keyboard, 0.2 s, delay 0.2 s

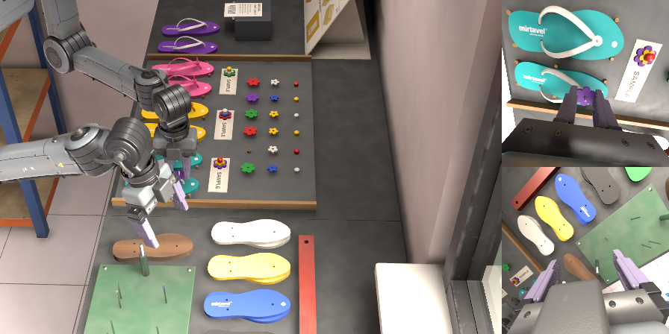R -182 1075 983, 24 97 -5, -49 8 -87, 94. L -189 1220 1277, -1 100 0, 100 1 -4, 29. Base. Camera 2080, -1 69 73, 100 1 0

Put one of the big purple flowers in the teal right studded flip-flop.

L> z14
